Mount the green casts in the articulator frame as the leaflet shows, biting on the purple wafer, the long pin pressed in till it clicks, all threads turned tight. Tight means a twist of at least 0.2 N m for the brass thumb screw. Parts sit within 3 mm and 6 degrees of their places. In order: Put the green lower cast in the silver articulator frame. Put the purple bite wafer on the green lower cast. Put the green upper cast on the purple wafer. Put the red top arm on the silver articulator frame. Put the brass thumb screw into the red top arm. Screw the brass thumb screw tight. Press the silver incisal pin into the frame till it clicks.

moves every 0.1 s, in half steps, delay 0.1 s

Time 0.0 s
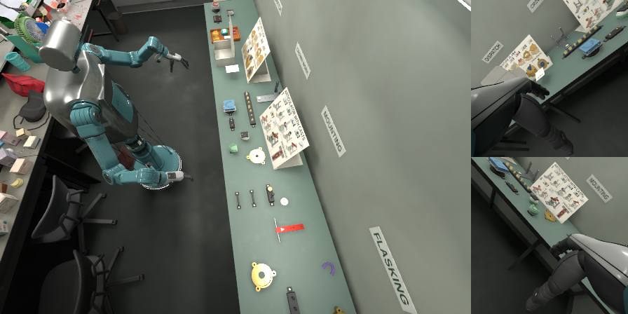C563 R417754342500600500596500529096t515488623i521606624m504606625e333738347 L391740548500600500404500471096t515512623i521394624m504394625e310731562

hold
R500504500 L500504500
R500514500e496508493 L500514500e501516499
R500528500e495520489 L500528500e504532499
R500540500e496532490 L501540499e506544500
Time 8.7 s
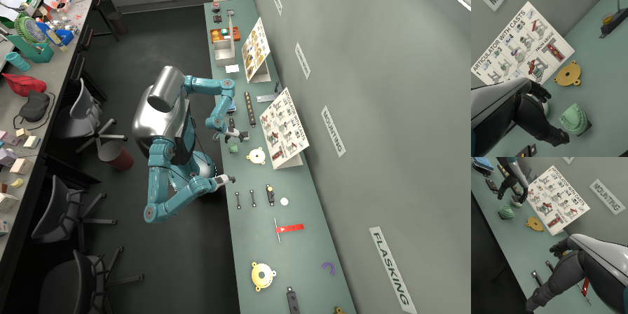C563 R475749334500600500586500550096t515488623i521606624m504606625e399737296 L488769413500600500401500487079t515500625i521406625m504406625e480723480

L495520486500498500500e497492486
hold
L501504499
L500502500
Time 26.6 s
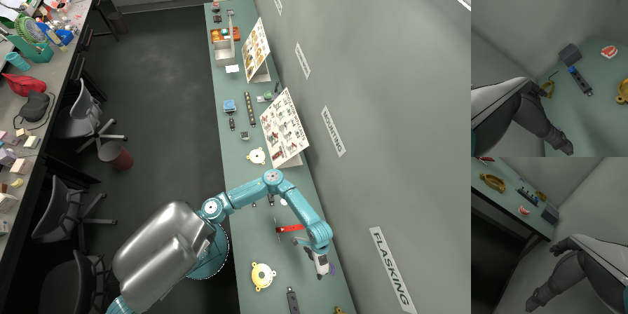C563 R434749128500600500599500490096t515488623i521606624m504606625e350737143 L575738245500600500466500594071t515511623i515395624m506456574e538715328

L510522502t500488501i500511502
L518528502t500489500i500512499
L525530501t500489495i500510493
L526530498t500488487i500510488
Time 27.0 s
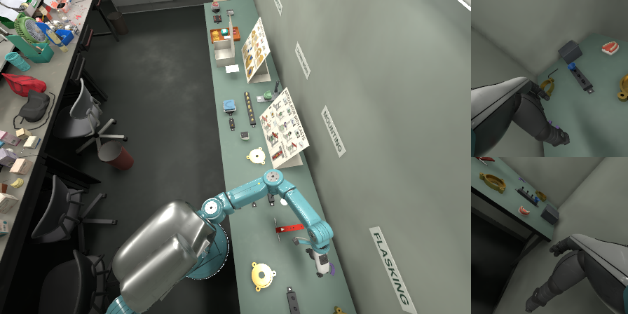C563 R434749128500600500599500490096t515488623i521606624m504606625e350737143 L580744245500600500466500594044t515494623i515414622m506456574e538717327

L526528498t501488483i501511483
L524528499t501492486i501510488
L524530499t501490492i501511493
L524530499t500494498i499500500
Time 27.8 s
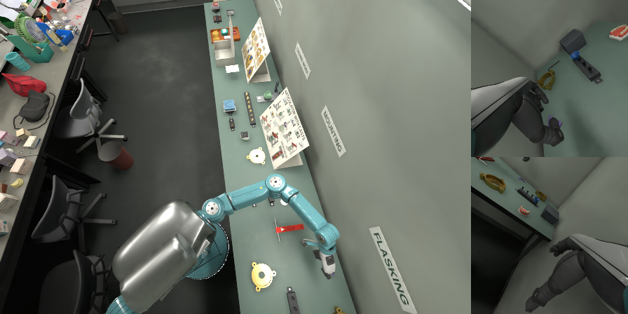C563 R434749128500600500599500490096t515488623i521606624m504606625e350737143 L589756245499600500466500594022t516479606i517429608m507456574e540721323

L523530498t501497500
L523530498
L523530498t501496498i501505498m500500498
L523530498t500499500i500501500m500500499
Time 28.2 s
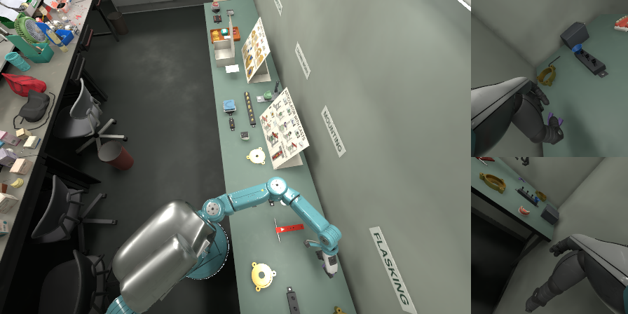C563 R434749128500600500599500490096t515488623i521606624m504606625e350737143 L594763244499600500466500594017t517476606i517432607m506456574e541723320

L523532498t500499499i500502499
L523532500t500500501i500498501m500500501
L521530499
L521530499e505504485
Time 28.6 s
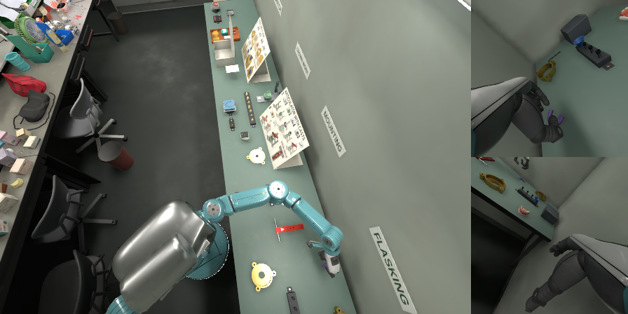C563 R434749128500600500599500490096t515488623i521606624m504606625e350737143 L600770244499600500466500594015t517474606i517432608m506457574e542725317

L521532496
L523532498500498497500
L521534499
L520532498
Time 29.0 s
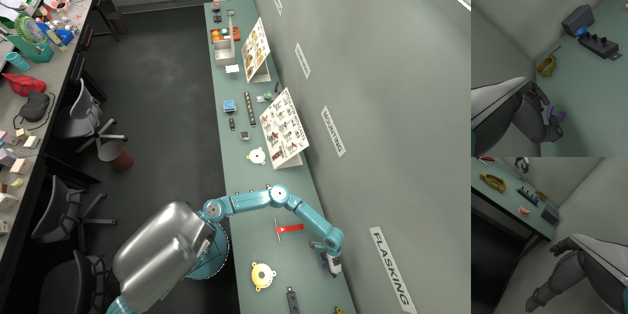C563 R434749128500600500599500490096t515488623i521606624m504606625e350737143 L604777243500600500465500594015t517474607i518432608m506457574e543727313

L520532498
L520532498
L520532498
L518530499
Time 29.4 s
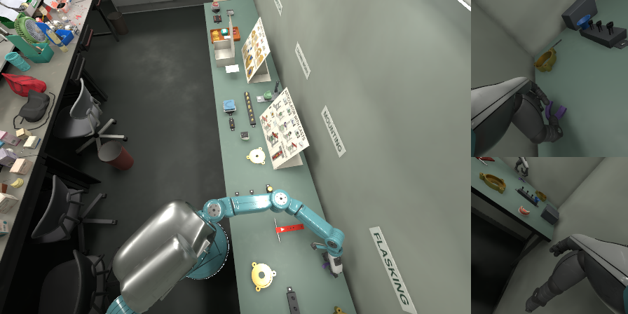C563 R434749128500600500599500490096t515488623i521606624m504606625e350737143 L608783243500600500465500594015t517474607i518432608m506457574e544731307

L513522499
L506510500
hold
hold
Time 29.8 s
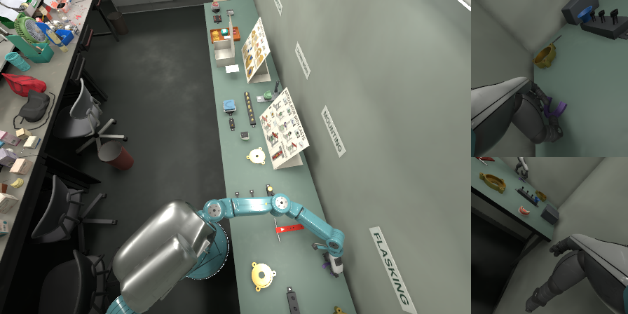C563 R434749128500600500599500490096t515488623i521606624m504606625e350737143 L610786243500600500465500594015t517474607i518432608m506457574e544732305

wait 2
L500502500
L501506499
L501512499
L501512499
L501512501500498500500
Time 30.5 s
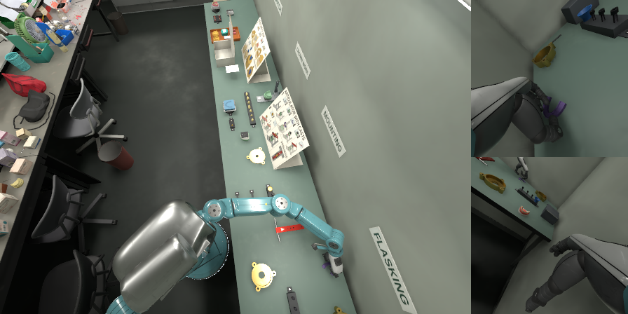C563 R434749128500600500599500490096t515488623i521606624m504606625e350737143 L610788242500600500465500594015t517474607i518432608m506457574e544733304

L500512500
L500512500
L501512499
L501512499
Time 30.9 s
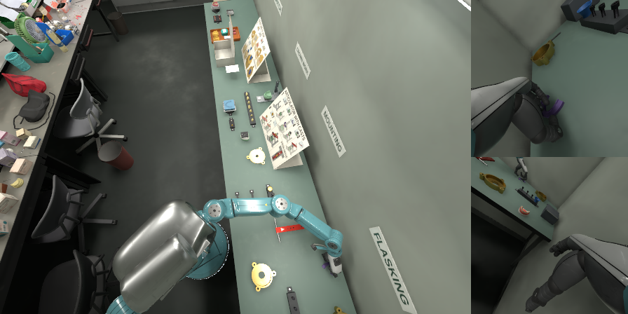C563 R434749128500600500599500490096t515488623i521606624m504606625e350737143 L610791242500600500464500593015t517474607i518432608m506457574e544734303

L501510499
L500510500
L500500500500500500500i499499500
L499500501501500501500
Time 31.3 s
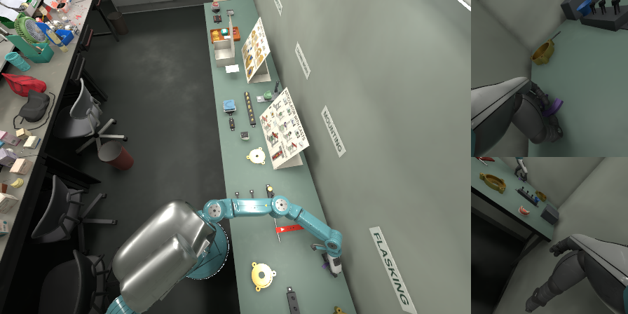C563 R434749128500600500599500490096t515488623i521606624m504606625e350737143 L610791242501600499464501593015t517474607i518432607m506457574e544735303

hold
L500500500
hold
hold
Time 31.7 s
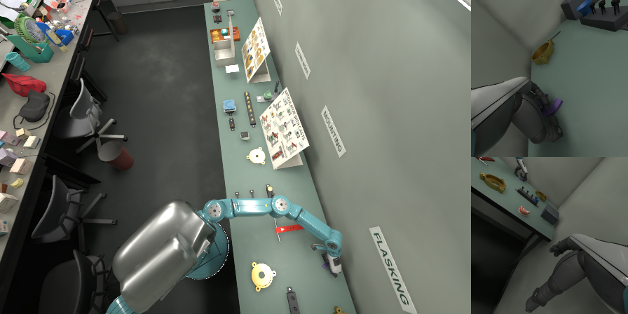C563 R434749128500600500599500490096t515488623i521606624m504606625e350737143 L610791242500600500464500593016t517474607i517431607m506457574e544735303

Lt500499500
Lt500495500i500505500
hold
Li501505500
Li501505500
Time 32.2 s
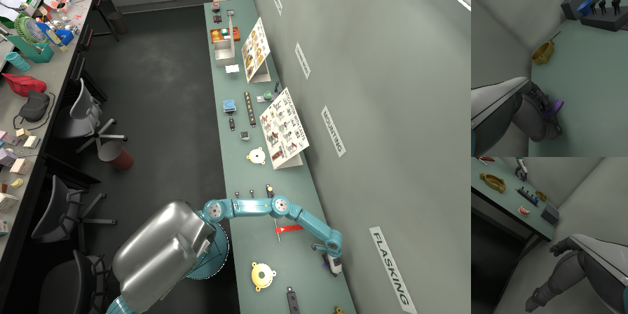C563 R434749128500600500599500490096t515488623i521606624m504606625e350737143 L610791242500600500464500593009t517470607i517435608m506457574e544734303

Li501505500
Lt500503500i500505500
Lt500504500i500505500
Li500505500
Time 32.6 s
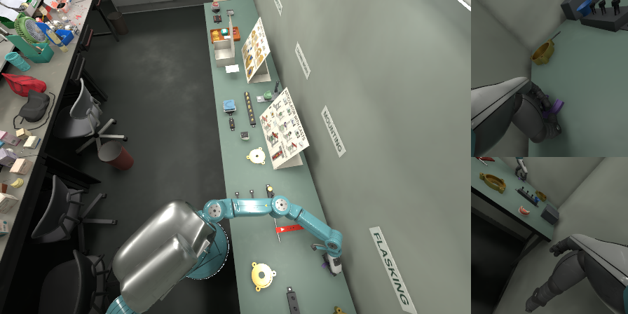C563 R434749128500600500599500490096t515488623i521606624m504606625e350737143 L610791242500600500464500593008t517472607i518440608m506457574e544735303

L500502500i500505500
Li500505500
L500500500i501505500
Lt500499500i500501500
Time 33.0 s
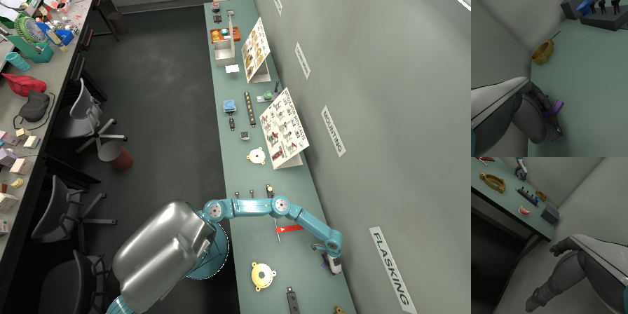C563 R434749128500600500599500490096t515488623i521606624m504606625e350737143 L610792242500600500464500593007t517473607i519446608m506457574e544735303

Lt501496499i501502498m500500499
Lt501495499i501503498m500500497
L500502500
L500504500t500497499m500500497
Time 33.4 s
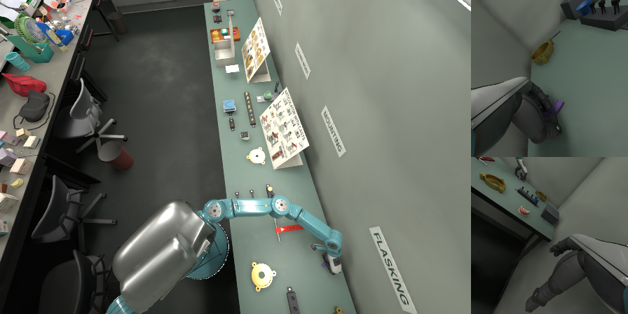C563 R434749128500600500599500490096t515488623i521606624m504606625e350737143 L610791242500600500464500593004t518470607i520446608m506456572e544735303

Li500504498m500500497
Lm500500497
Lm500500497
hold
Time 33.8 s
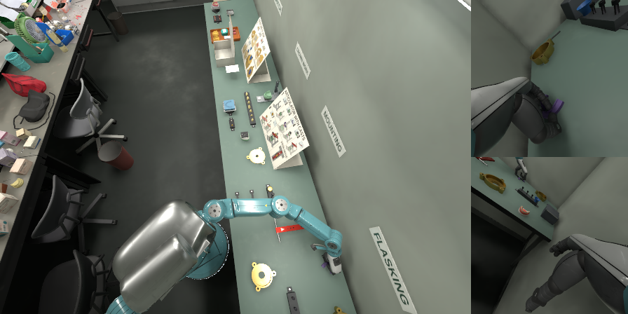C563 R434749128500600500599500490096t515488623i521606624m504606625e350737143 L610791242500600500464500593004t518469607i519446608m506456568e544735303

Lm500500497
hold
L500500500
L500496500m500499498
L500490500
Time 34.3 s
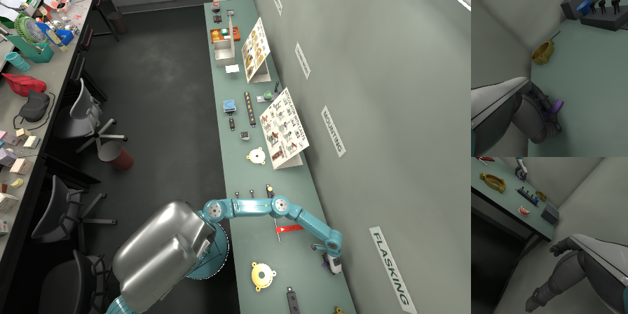C563 R434749128500600500599500490096t515488623i521606624m504606625e350737143 L610791242500600500464500593004t518469607i519446608m506456565e544735303

L499484501
L499480501500498500500
L490472501501488501500
L477460502501476501500
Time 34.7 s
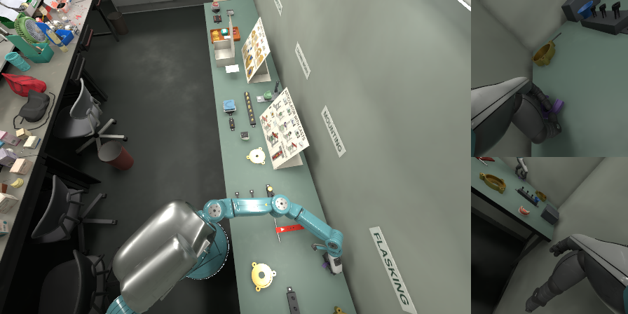C563 R434749128500600500599500490096t515488623i521606624m504606625e350737143 L610788242500600500462500593004t518469607i519446608m506455564e544732306

L462444503500462500500
L448432506500450500500
L436426506499444501500
L431424506499440501500
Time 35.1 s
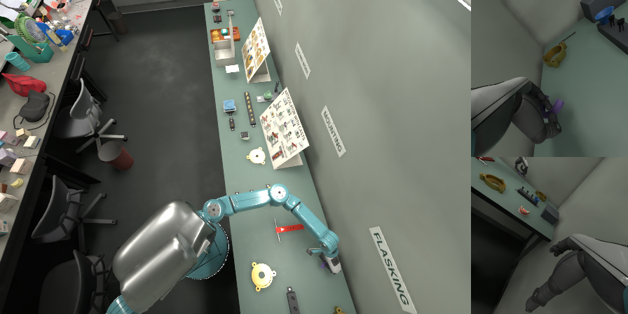C563 R434749128500600500599500490096t515488623i521606624m504606625e350737143 L601775244500600501436499577004t518469607i519446608m506455564e541725321

L426428507500438503500
L423430507500438503500
L419436508500438503500
L415442510501438501500e503470489
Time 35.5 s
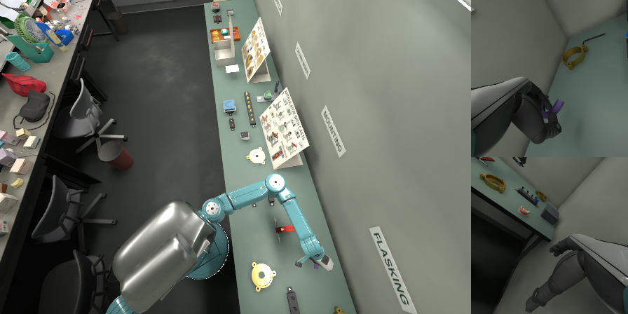C563 R434749128500600500599500490096t515488623i521606624m504606625e350737143 L585760246500600500409500542004t518469607i519446608m506455564e539720325

L414450508501442501500
L419460508501446501500
L436474509503458503500
L457482508503470503500
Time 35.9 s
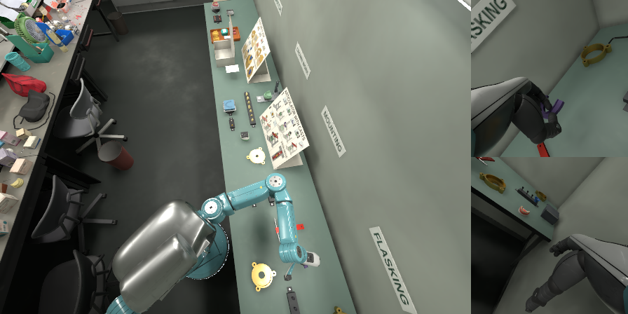C563 R434749128500600500599500490096t515488623i521606624m504606625e350737143 L568750248501600499400501502004t518469607i519446608m506455564e541715321

L476492504501484504500
Lt498499498i501505497
L499500499501498501500
hold
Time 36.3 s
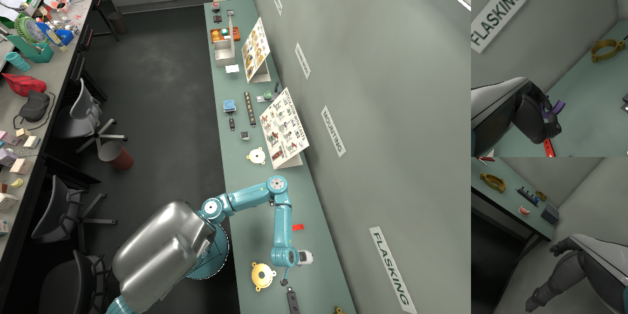C563 R434749128500600500599500490096t515488623i521606624m504606625e350737143 L564748249500600499400500491004t518470607i519446608m506455564e541714319

hold
hold
B497503503
B489511509
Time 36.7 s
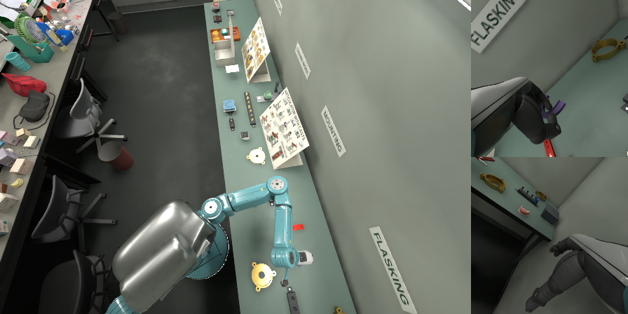C563 R434749128500600500599500490096t515488623i521606624m504606625e350737143 L564748249500600500400500491004t517470606i519446608m506455564e541714320

B480522517
B471531524
B465537529
B461541533
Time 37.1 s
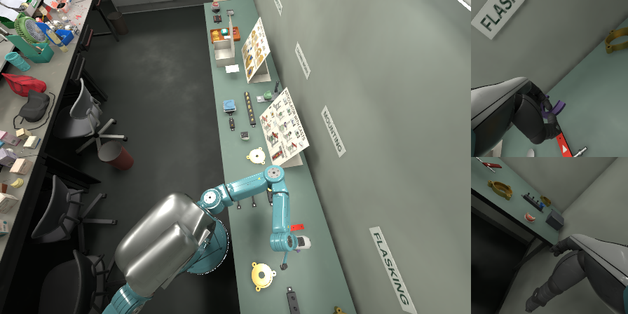C563 R441749144500600500600500496096t515488623i521606624m504606625e358737156 L564748272500600500401499485004t517470606i519446608m506455564e536714345

B459543534
B459541533
B463538530
B469532526
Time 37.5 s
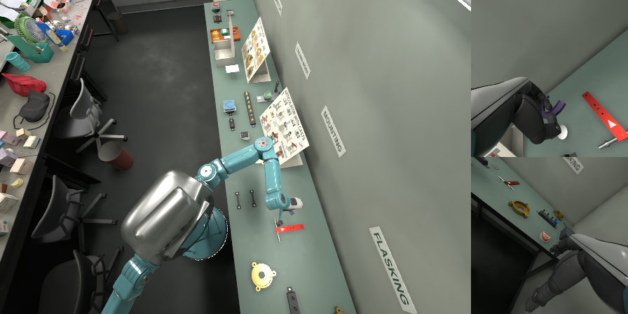C563 R451749174500600500600500506096t515488623i521606624m504606625e367737177 L560748314500600499403499475004t517470606i519446608m506455564e525714383

B477524520
B486514512
B495506505
L500500494 B496507505
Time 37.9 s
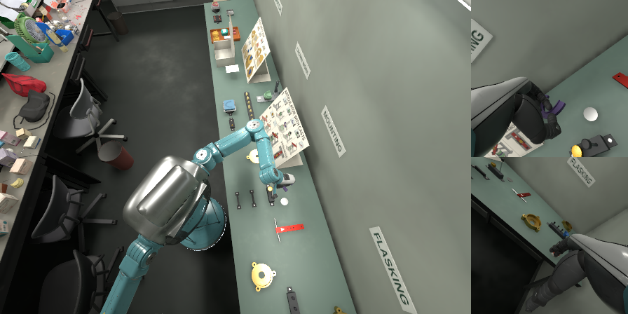C563 R455748189500600500599500511096t515488623i521606624m504606625e370737185 L556748335500600499405499470004t517470606i519446608m506455564e519714398

B490517512
B482530521
B475541528
B470547532
